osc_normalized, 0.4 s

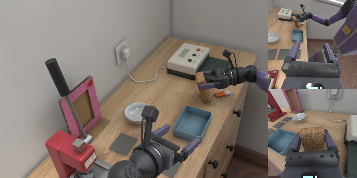R 450 -291 92, 87 47 -13, 47 -88 0, 61. L 350 125 251, -16 -96 -24, -99 15 8, 68. Camera 180 510 727, 46 -63 -62, -84 -53 -9

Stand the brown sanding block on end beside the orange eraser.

[-0.120, -0.058, -0.009, 0.179, -0.344, -0.048, -0.52, 0.000, 0.000, 0.000, 0.000, 0.000, 0.000, -1.00]
